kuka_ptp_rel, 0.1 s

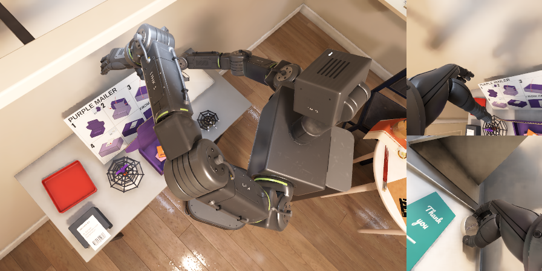R joints 35 39 -51 47 90 -28 -68, 580 -366 18, 17 -19 -97, 75 66 0, 41, tips 13 13 104, 17 68 105, 3 66 105, -11 61 102, -23 63 92. L joints 135 7 -116 78 104 -68 66, 568 -31 567, 0 0 -100, -100 0 0, 81, tips 13 10 103, 18 -89 104, 3 -90 105, -11 -90 102, -24 -88 86. Torso joints 879. Base. Camera 326 328 1194, -4 -37 -93, -95 -28 15

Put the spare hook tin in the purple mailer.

R: PTP_REL {A1 0.09, A2 2.43, A3 -0.98, A4 4.32, A5 -2.75, A6 -0.32, A7 5.10}
R: GRIP(26.4)
L: PTP_REL {A1 0.06, A2 0.05, A3 0.00, A4 0.12, A5 -0.01, A6 0.01, A7 0.06}
